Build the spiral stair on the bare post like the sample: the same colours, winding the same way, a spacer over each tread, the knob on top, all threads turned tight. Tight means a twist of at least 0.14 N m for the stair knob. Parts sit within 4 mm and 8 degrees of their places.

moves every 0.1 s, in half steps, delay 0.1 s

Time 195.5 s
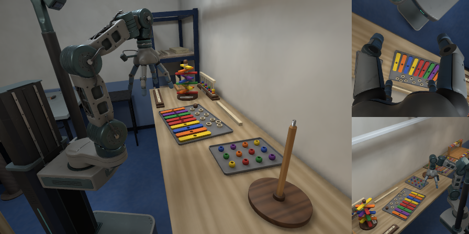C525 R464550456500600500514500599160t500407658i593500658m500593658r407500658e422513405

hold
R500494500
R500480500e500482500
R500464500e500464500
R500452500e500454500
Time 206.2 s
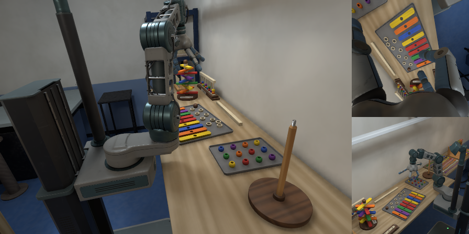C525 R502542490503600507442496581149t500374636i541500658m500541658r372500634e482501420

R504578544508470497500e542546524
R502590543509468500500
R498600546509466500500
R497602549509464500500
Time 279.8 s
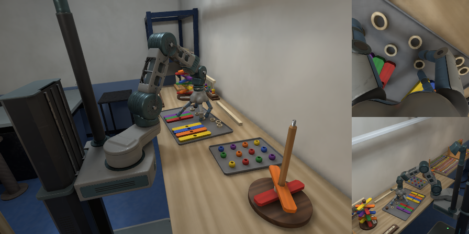C525 R522615510500600500505500400147t500374636i540500658m500540658r375500636e481509466

Ri497500501m500497501
Ri497500501m500497501
Ri497500501m500497501
Ri497500501m500497501
Ri497500501m500497501
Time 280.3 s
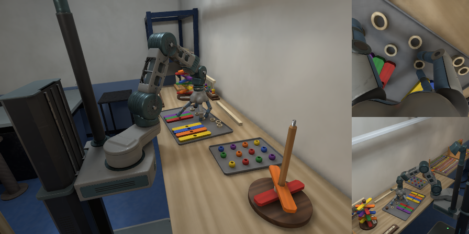C525 R522615510500600500505500400144t500374636i536500659m500536660r375500636e481509466

Ri497500501m500497501
Ri497500501m500497501
Ri497500501m500497501
hold
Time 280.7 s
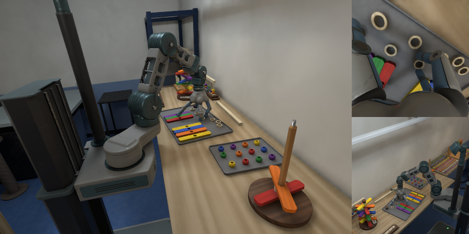C525 R522615510500600500505500400141t500374636i533500661m500533661r375500636e481509466

Ri497500500m500497500
R501492498i497500500m500497500
R501476494
R506460478i497500500m500497500
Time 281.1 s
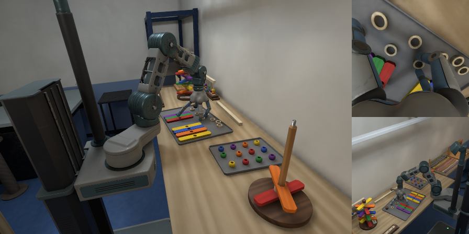C525 R522614510500600500505500400140t500374636i532500662m500532662r375500636e481509466

R512448451
R518444424
R521446408
R523448400
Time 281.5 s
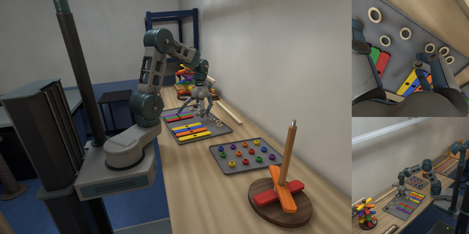C525 R525605501500600500505500400140t500374636i532500662m500532662r375500636e478505457

R524450398
R524450398
R524450398
R524448398
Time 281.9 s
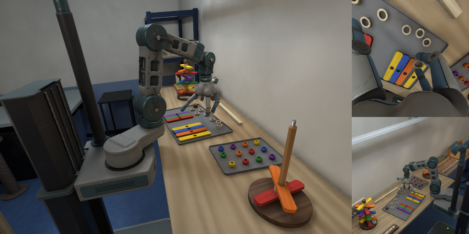C525 R529594480501600501505501400140t500374636i532500662m500532662r375500636e473501444

R524448398
R524450398
R526450399
R526450399
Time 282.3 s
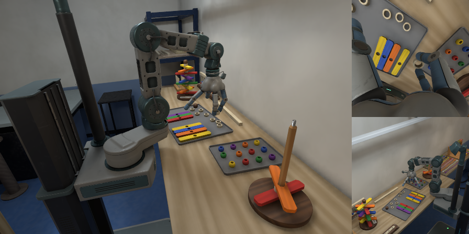C525 R534583459501600501505501400140t500374636i532500662m500532662r375500636e468500434

R524448398
R524448398
R524450398
R526450399
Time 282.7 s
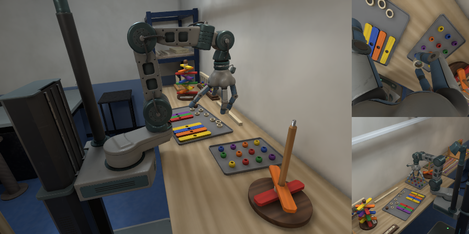C525 R539572438500600500505500400140t500374636i532500662m500532662r375500636e468500427

R526450399
R524450398
R524450398
R525450401
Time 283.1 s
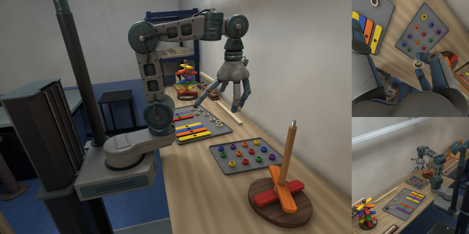C525 R544562416500600500505500400140t500374636i532500662m500532662r375500636e472500421

R525450401
R524452398
R525452397e548502441
R526458395e549504435
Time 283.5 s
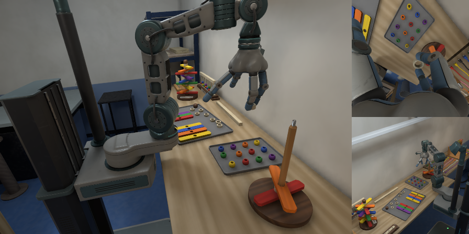C525 R549551395500600500505500400140t500374636i532500662m500532662r375500636e481500413

R526464393
R526474393
R525484390
R525494392
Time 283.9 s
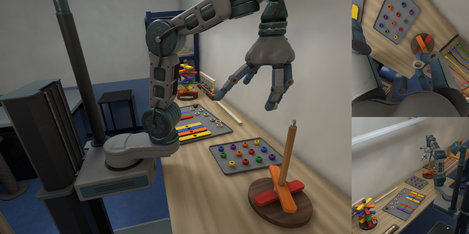C525 R554543373500600500505500400140t500374636i532500662m500532662r375500636e491502399

R524502403
R519506427
R513506453
R506504474
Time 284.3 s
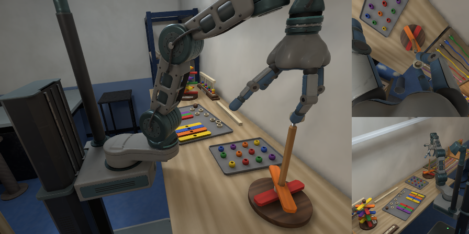C525 R559543354500600500505500400140t500374636i532500662m500532662r375500636e501505386

hold
hold
hold
hold
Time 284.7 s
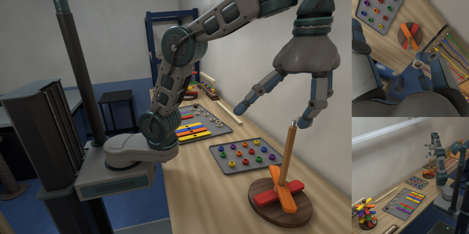C525 R560544350500600500505500400140t500374636i532500662m500532662r375500636e502506384

hold
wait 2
R502502514
R505504531
R507504545
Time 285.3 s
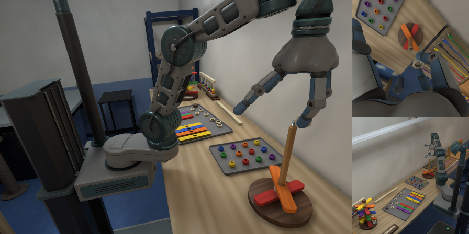C525 R560544352500600500505500400140t500374636i532500662m500532662r375500636e502506384

R507506550
R503518535
R502528519
R501528507
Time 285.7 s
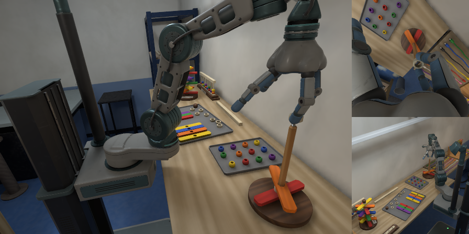C525 R561547360500600500505500400140t500374636i532500662m500532662r375500636e500505390

R500524500
R500520500
R500516500
R500510500
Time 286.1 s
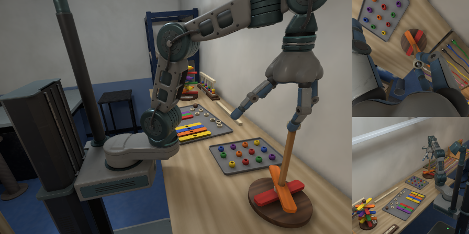C525 R561552361500600500505500400140t500374636i532500662m500532662r375500636e499504392

hold
hold
hold
R500514500
R500532500
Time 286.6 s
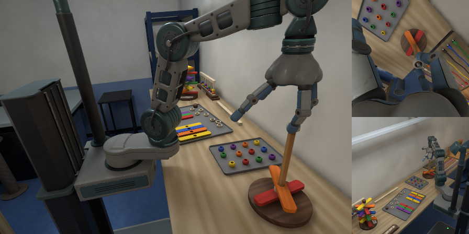C525 R561552361500600500505500400140t500374636i532500662m500532662r375500636e498504392

R502556501
R500574500
R498574499498500499500
R497562501497500496500e488496506
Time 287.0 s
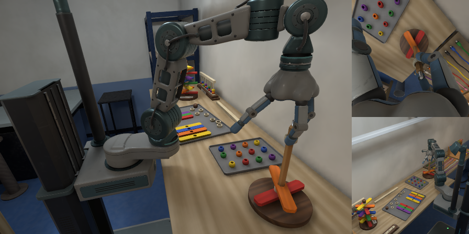C525 R561563361500600500505500400140t500374636i532500662m500532662r375500636e497504394

R498542504493500492500e478492514
R498528504487500485500e468490525
R496520503483500481500
R494518504481500480500
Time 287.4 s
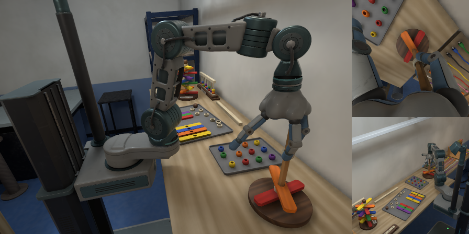C525 R561573361505600495505495400140t500374636i532500662m500532662r375500636e493502396

R495518502481500480500
R498520504483500481500
R498524504485500484500
R499530502488500488500
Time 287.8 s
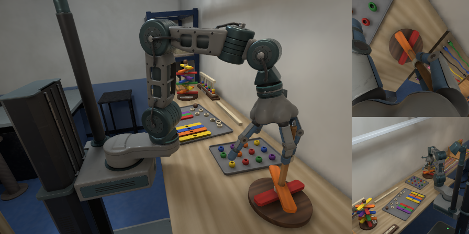C525 R561578361520596482503481402140t500374636i532500662m500532662r375500636e485501404

R497548501
R499568502
R500576500500500500500
R500572500
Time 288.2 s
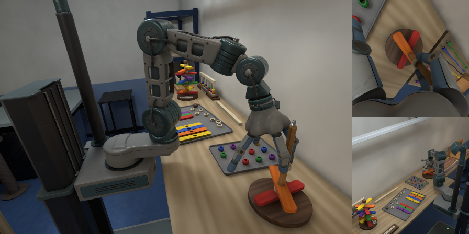C525 R561587361525594477502476403140t500374636i532500662m500532662r375500636e484501405

R499552502
R499534502
R500516500
hold
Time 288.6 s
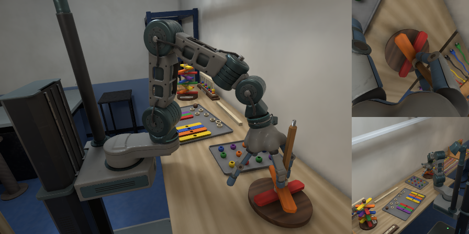C525 R561599361525594477502476403140t500374636i532500662m500532662r375500636e489501403

hold
hold
Ri504500500m500504500
Ri503500499m500503499
